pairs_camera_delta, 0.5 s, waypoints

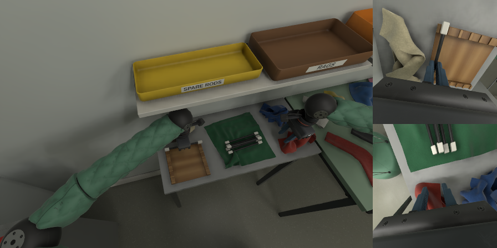R 430 54 766, -11 55 83, -25 -82 51, 35. L -17 94 769, 2 52 85, 23 83 -52, 7. Base. Camera 748, -3 -52 -85

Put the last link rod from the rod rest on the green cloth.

R: position x=+0 y=+0 z=+0 | L: position x=+193 y=-30 z=-1 rotation rx=-0.1 ry=-2.3 rz=-3.7 grip=-1 | base forward=+0 left=+0 turn_left=+0.0
